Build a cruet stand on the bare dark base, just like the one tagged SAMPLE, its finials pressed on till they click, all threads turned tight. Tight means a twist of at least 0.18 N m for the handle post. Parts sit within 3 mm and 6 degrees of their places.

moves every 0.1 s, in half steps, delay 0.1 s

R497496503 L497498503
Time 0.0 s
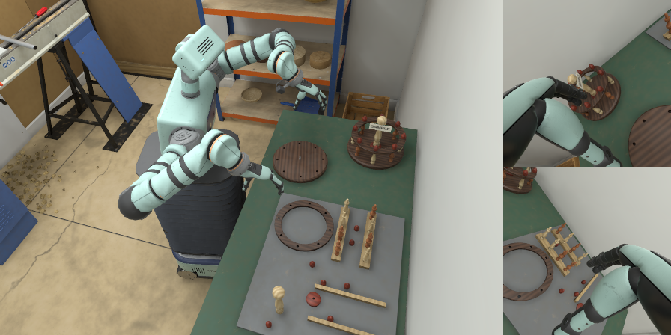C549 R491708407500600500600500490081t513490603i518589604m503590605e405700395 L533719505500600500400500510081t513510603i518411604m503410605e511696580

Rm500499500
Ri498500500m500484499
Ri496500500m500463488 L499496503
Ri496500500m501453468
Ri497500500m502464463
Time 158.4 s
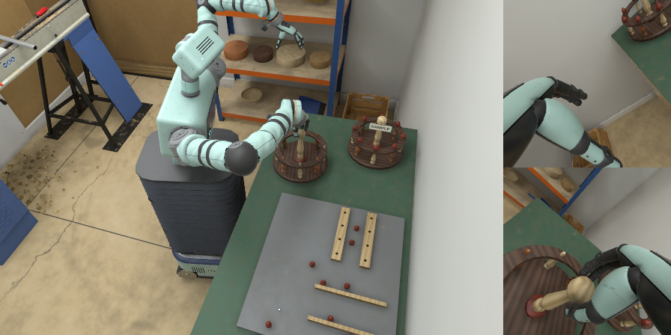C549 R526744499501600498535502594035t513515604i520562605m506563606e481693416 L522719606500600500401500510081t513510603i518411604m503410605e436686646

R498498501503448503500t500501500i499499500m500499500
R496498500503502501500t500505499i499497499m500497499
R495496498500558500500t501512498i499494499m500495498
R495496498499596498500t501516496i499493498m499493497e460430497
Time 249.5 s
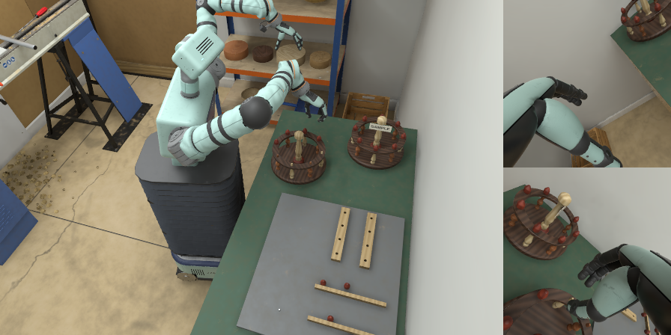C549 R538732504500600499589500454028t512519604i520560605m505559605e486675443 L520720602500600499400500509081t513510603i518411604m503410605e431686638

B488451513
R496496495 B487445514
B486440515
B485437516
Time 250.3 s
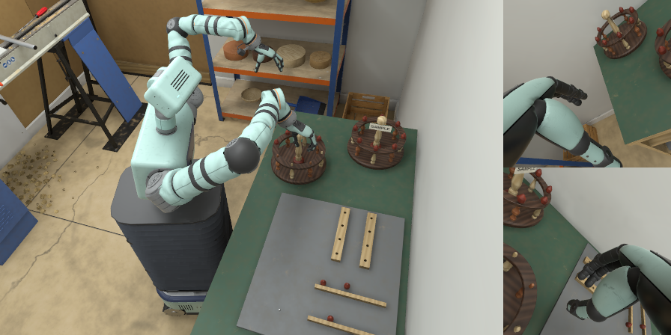C549 R523731464500600500592500462028t512519604i520560605m505559605e478675401 L496719561500600500400500500081t513510603i518411604m503410605e405686589

B488452512
B490461510
B493470508
B496481505
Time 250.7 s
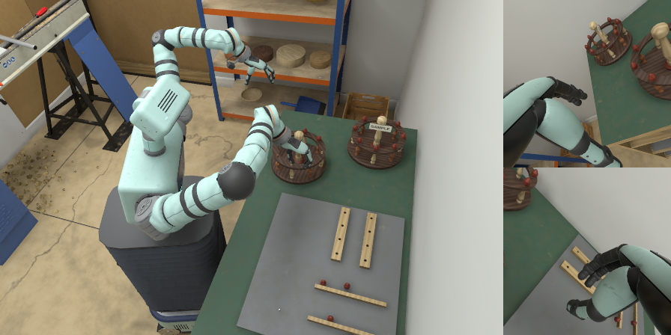C549 R520732450500600500594500465028t512519604i520560605m505559605e476675388 L489719545500600500400500497081t513510603i518411604m503410605e398686574

B498492502
hold
hold
hold
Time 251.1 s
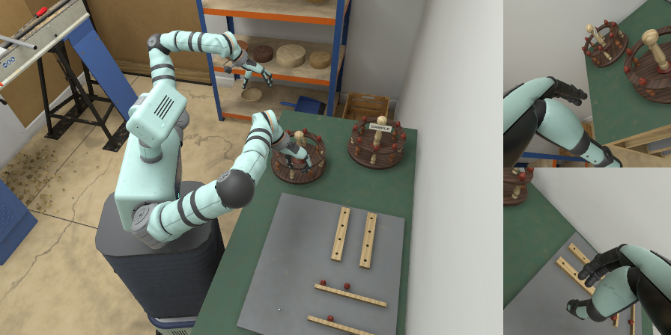C549 R519732447500600500594500466028t512519604i520560605m505559605e476675383 L488719542500600500400500496081t513510603i518411604m503410605e396686569

hold
hold
hold
hold
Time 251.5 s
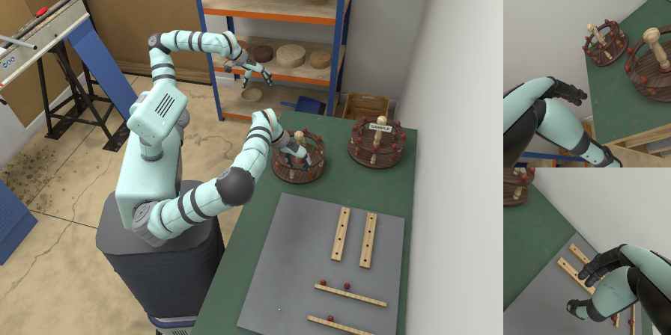C549 R519731447500600500594500466028t512519604i520560605m505559605e475675383 L487719542500600500400500496081t513510603i518411604m503410605e396686569

hold
R499486488500498500500
R503478470500496500500
R508492442500494500500
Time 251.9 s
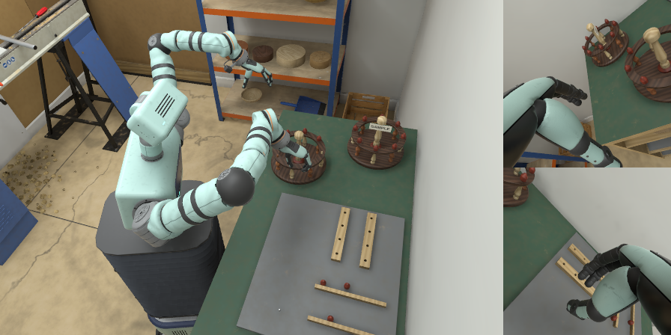C549 R519731446500600500594500466028t512519604i520560605m505559605e475675382 L487719543500600500400500496081t513510603i518411604m503410605e396686569

R512512418500492500500
R515528405500492500500
R517540400500490500500
R516544403500490500500
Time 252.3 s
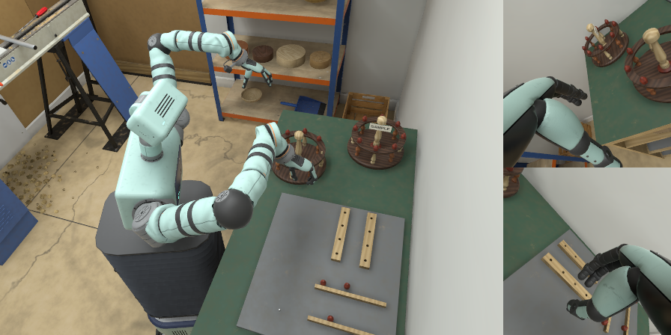C549 R522734428500600500596500472028t512519604i520560605m505559605e474681361 L487719542500600500400500496081t513510603i518411604m503410605e396686569

R514546403500490500500
R516548403498490501500
R516548403498490501500
R516548403500490500500
